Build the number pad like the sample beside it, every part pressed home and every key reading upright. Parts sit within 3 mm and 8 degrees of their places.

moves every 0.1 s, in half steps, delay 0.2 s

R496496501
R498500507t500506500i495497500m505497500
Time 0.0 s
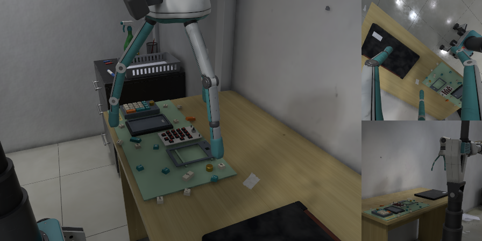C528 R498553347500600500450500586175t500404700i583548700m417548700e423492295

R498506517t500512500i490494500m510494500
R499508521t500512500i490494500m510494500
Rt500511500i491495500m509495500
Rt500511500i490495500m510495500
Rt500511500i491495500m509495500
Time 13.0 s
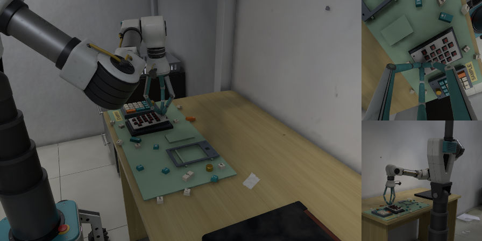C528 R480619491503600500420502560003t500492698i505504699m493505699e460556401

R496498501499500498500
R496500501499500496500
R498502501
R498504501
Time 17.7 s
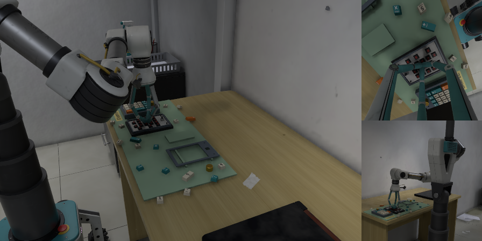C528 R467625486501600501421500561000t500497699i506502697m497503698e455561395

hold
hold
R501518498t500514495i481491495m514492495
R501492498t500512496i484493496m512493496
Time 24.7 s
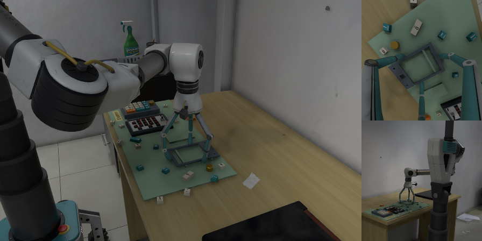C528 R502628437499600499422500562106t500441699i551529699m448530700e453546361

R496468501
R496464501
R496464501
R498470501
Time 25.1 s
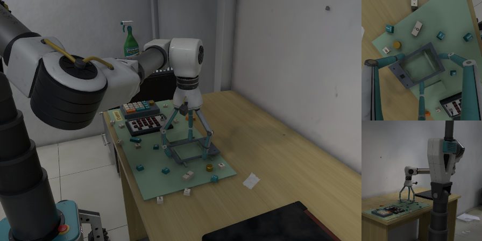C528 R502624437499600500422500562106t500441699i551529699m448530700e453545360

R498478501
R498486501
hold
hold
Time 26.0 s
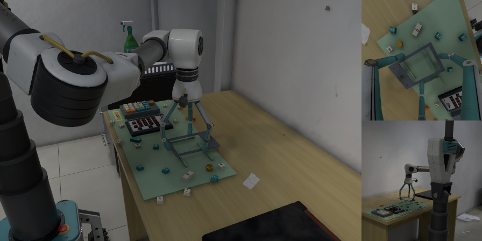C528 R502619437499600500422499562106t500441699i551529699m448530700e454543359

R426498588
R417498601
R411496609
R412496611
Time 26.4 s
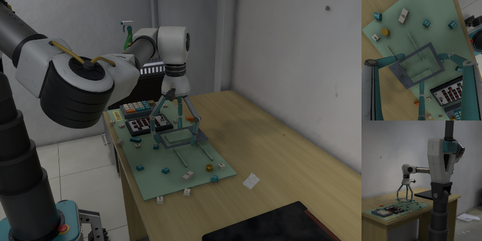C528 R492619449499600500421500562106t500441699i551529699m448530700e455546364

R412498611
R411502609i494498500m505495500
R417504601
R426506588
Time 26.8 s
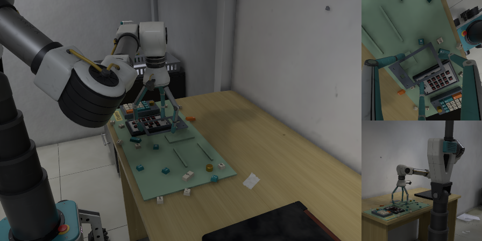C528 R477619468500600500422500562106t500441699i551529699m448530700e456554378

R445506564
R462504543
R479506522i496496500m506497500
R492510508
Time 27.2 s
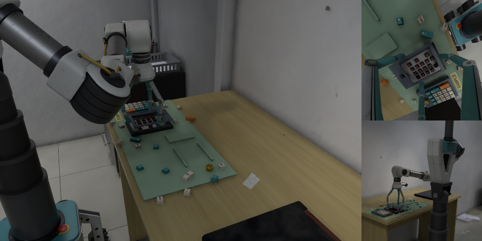C528 R465621482500600500422500562106t500441699i550530699m448530700e456560392

R497514503
R498512501
hold
R498502501499500498500
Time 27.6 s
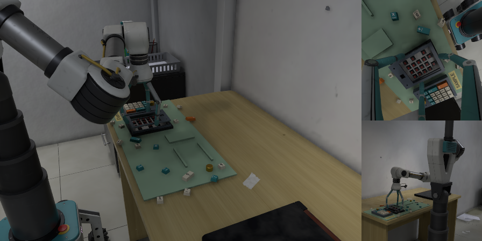C528 R464623484499600500422500562106t500441699i551529699m448530700e455561394

hold
hold
hold
R499502502
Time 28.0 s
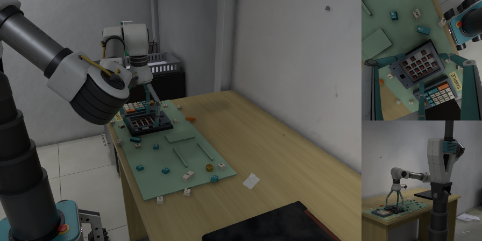C528 R464624484500600500422500562106t500441699i551529699m448530700e455561394

R499506502
R499506502
R498506501
hold
R496504501
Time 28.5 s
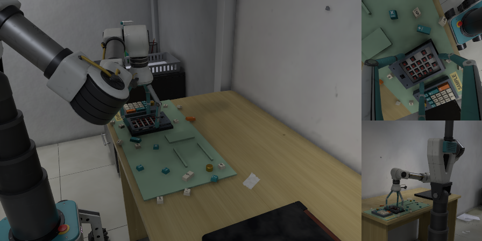C528 R464625484500600500422500562106t500441699i551529699m448530700e455562394

hold
hold
R498498501
hold
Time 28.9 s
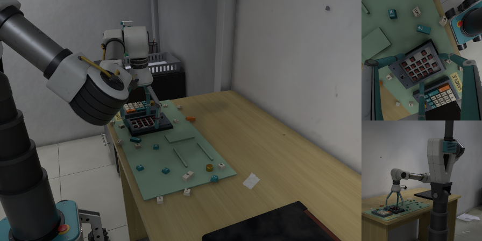C528 R464626484500600500422500562106t500441699i551529699m448530700e454562394

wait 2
Rt500503500i497499500m504497500
Rt500501500i499500500m501499500
Rt500499500i501500500m499500500
Rt500499500i501500500m499501500
Rt500498500i502501500m498501500
Rt500497500i502501500m498501500
Ri502501500m498501500
Ri502501500m499500500
hold
R498492501
R498486501t500503500i497498500m502499500
R498480501t500509500i492495500m507496500
R498480501t500512500i490494500m510494500
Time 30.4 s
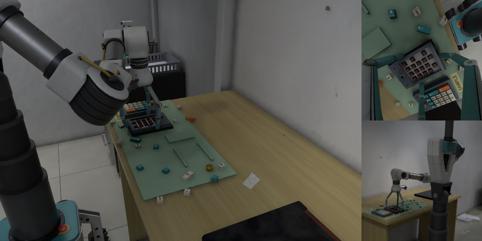C528 R464626484500600500421500562114t500437699i554531699m445531700e454562394

R498484501t500505500i495497500m509495500
Rt500504500i496498500m504498500
R499492502t500504500i495498500m503498500
R499494502500498500500t500506500i493496500m504498500
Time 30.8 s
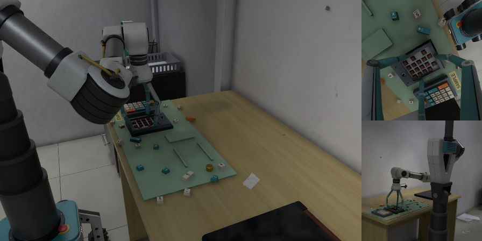C528 R464623484500600500421500562093t500447699i546526699m454526700e455561394

R499494502t500502500i498499500m503499500
Rt500499500i502501500m499501500
R498500501m498501500
R498504501
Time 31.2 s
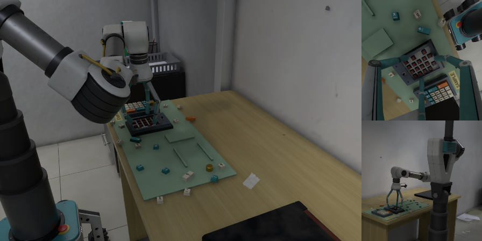C528 R464622484500600500421500561083t500452699i540523699m458524700e455561394

R498506501t500499500
R498506501
R498508501
R498514501
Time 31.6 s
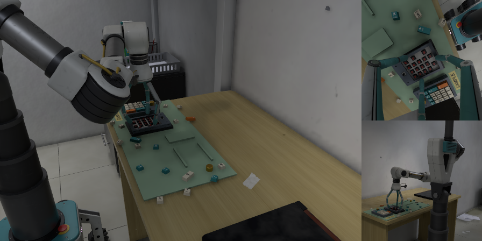C528 R464623484500600500421500561087t500450699i543525699m457525700e455561394

R498522501
R498532501
R498540499i500501501
R498544499
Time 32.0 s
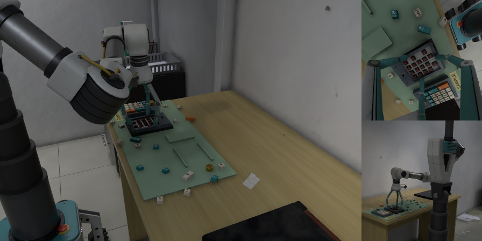C528 R464624484500600500421500561088t500450699i544525699m457525699e455561394

R498544499t500500501
Ri499501503m497500502
hold
Ri498501504
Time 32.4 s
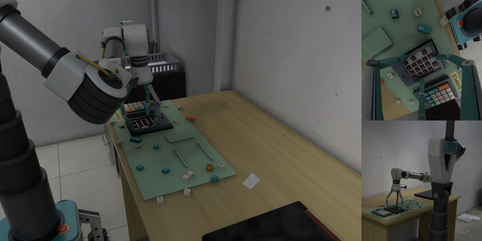C528 R465624484501600500421500561088t500450699i545525697m458525698e455561395

hold
R498542499i498502504m496501503
R498522499t500501502
R497500497t500503501i496500503m501498502
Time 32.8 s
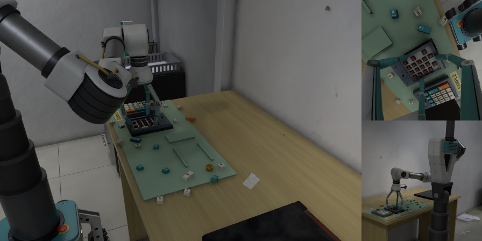C528 R464624485500600500421500561088t500449699i544524698m458525698e455561395

R498488499t500509500i492497501m507496501
R498478499t500511499i489495499m510494499
R502474501t500512499i490494498m510494499
R512476505500500500500t500512500i490494500m510494500
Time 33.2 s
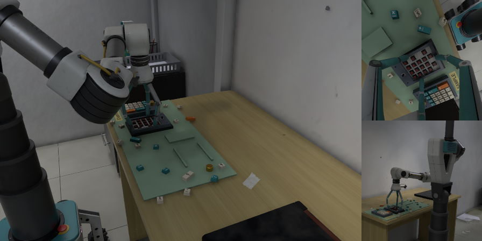C528 R464623484499600500421499561083t500453700i542524701m458524700e455561394

R528480511499498502500t500512500i490494500m510494500
R546482517498498507500t500512500i490494500m510494500
R560484521496496509500t500511500i489494500m510494500
R571486525496496509500t500504499i495497499m505497499
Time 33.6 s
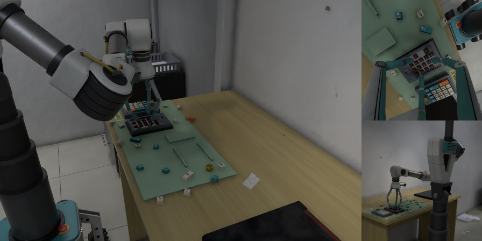C528 R467620485499600500421500561050t500469699i528516700m473515700e457559395

R573490526496494509500t500501500i499500500m501500500
R575494525496494509500t500501500i499499500m501500500
R576496527499494511500t500505500i494497499m506497499
R578498527499496511500t500501500i499499500m501499500
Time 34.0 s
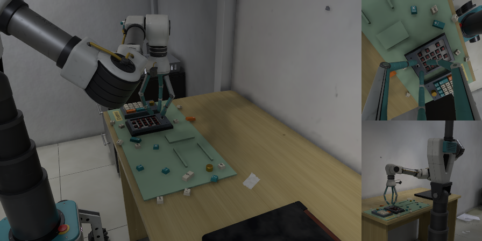C528 R478618489493600497419496559032t500478699i519511699m481511699e461555402

R578498527498496509500t500502500i498499500m502499500
R575500525496496509500t500499501i501501501m499501501
R569506525496496507500
R560516521498496507500t500499500
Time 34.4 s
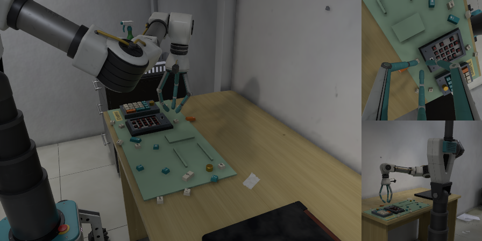C528 R492618493486599495418491557026t500481699i517510699m483509699e465549412

R545524515499496504500
R529526509
R514522507
R505516503500500500500
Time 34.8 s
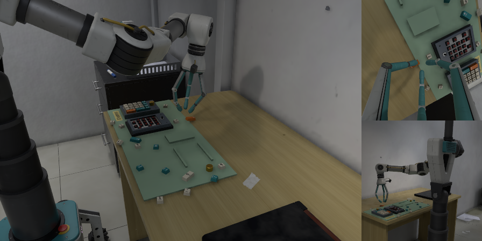C528 R503620497481598493417488555027t500480699i517510700m483510700e466544424

hold
hold
hold
R496498501
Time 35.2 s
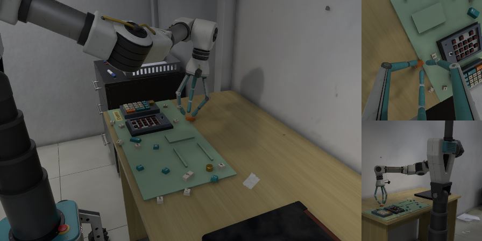C528 R505624497480598493417487554027t500480699i517510700m483510700e466544427

hold
R496500501
R496506499499498498500
R495516497
R495520495499498498500
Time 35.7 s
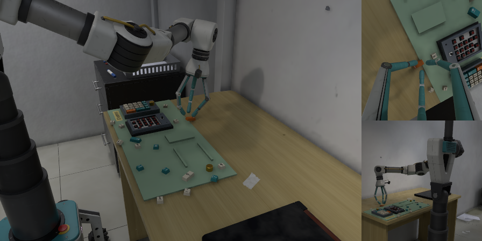C528 R505624497480598493417487554027t500480699i517510700m483510700e466544427

R495520495
R496514499
R496508499
R496502501
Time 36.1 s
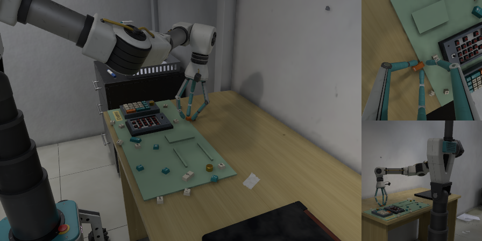C528 R504627497481598493416488553027t500480699i517510700m483510700e465546427

hold
hold
Rt500505500i496497500m504497500
hold
Rt500505500i496497500m505497500
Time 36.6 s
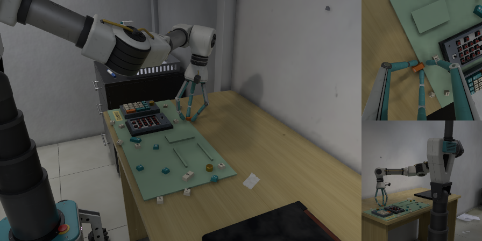C528 R504628497481598493416488554027t500480699i517510700m483510700e464546427

Rt500505500i495497500m505497500
Rt500501500i499499500m502499500
Rt500504498i496498498m506496497
hold
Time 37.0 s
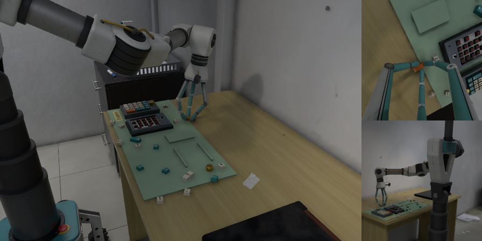C528 R504628497481598493416488554015t500486700i511506700m487508700e465546427

Rt500506499i495497499m506495498
Rt500505499i496498499
hold
Rm505494498
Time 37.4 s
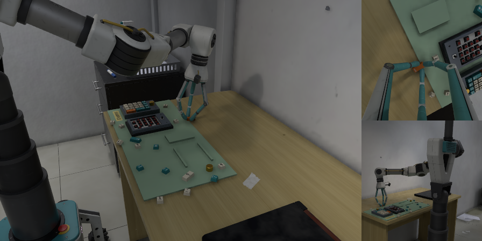C528 R504628497481598493416488554013t500486699i509505699m489508700e464546427

hold
R498494501
R501484502
R501476502
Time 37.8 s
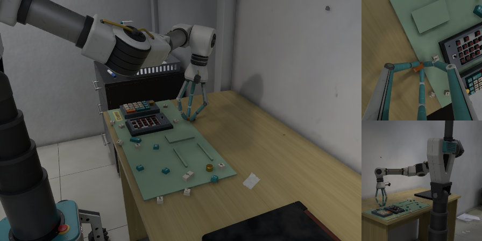C528 R504628497481598493416488554012t500487699i509505699m488507700e465546427

R501470502
R491466498
R481458491499500498500
R457456480501504496500
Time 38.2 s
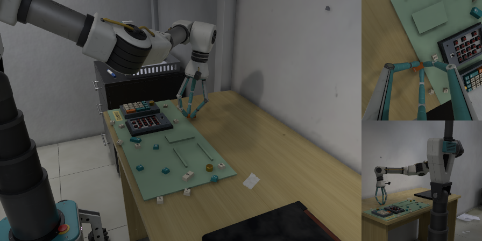C528 R504625497481598493416488554012t500486699i509505699m488507700e465545427

R430462469502506491500
R403474456503508489500i498498500m505494498
R382484445503510489500
R369492438503512487500e469542386
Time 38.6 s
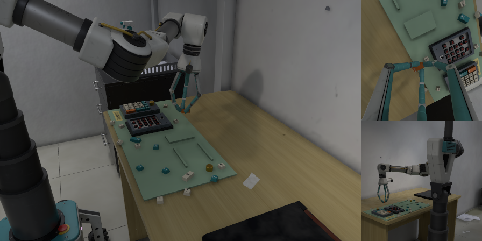C528 R497618493485599494417491555012t500486699i509505699m488507700e466547418

R363496437505512486500e465538391
R366500441505512488500
R378504446504510491500
R401508456502508493500
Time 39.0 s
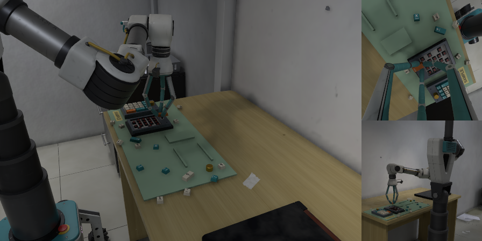C528 R476617482494600497421497561013t500486699i509505699m488507700e461555398

R430512469502506493500
R456514483
R480512493
hold
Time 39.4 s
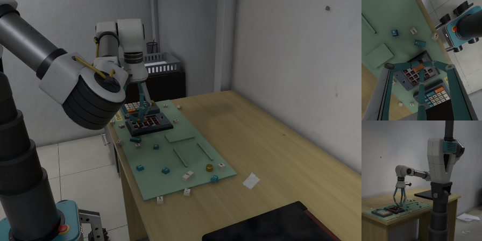C528 R460619475499600500424499565013t500486699i509505699m488507700e454560386

hold
hold
hold
R498506501498498501500
R498512501499496502500
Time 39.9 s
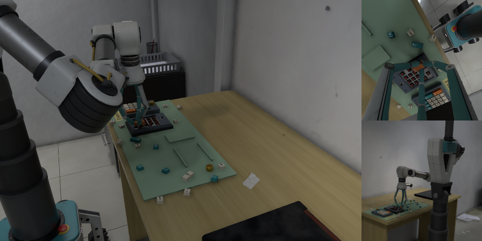C528 R458620474499600500424499565013t500486699i509505699m488507700e453561384

R496516501499496502500
R499512502
R499508502
R499504502
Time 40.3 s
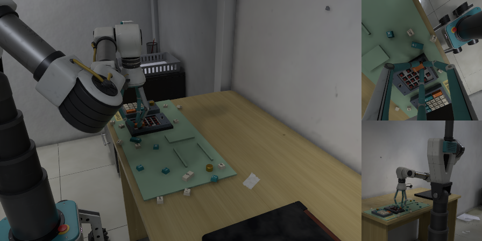C528 R458623474498600499423499564013t500486699i509505699m488507700e453561385

R496502501499500498500
Rt500503499i499499499m504496498
Rt500501500m502499500
Rt500499500i501500500m500501500
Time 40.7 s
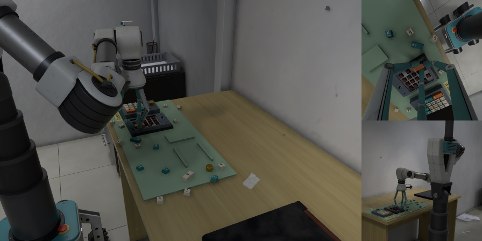C528 R458624474498600499423499563013t500486699i509505699m488507700e453561385

Rt500499500i501501500m499501500
Rt500498500i502502501m498501500
Rt500498500i503502501m497501500
Rt500496500i504502500m496502500
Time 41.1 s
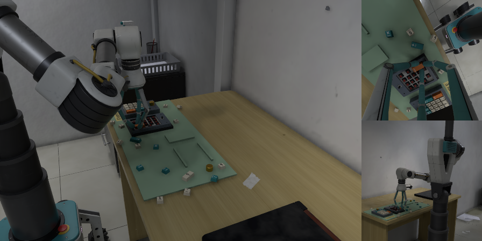C528 R458624474499600499423500563015t500484700i510505699m487508700e453561385

Rt500496500
hold
hold
hold
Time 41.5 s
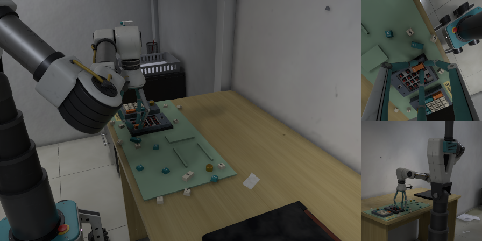C528 R458624474499600499423500563024t500480699i514508699m483510700e453561385

R498494501
R501488502
R503480505t500501500i502501500
R506478509t500503500i498499500m504498499
R508478514501500498500t500505500i496498500m506497499
R510482516t500505500
